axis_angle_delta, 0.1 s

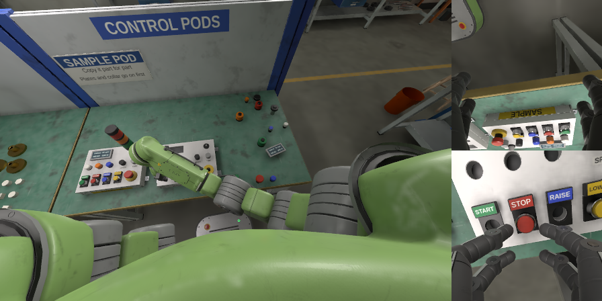R 359 201 95, 0 0 -100, -22 -98 0, 29, tips 19 -23 146, 18 23 147, -18 23 146, -18 -23 146. L 151 576 124, 31 -9 -95, 28 96 0, 126, tips 18 74 147, 18 -74 147, -18 -74 147, -18 74 147. Base. Head -10 62. Camera 95 -8 771, 46 -8 -88, -18 -98 0

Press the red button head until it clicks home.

right position: 0.0 0.1 -0.2; rotation: -0.11 0.10 0.99 0.5; gripper: 2.1; thumb: 0.0 0.4 0.0; index: 0.0 -0.5 0.0; middle: 0.0 -0.4 0.0; ring: 0.0 0.4 0.0
left position: 0.0 0.0 0.0
base: 0.0 0.0 0.0
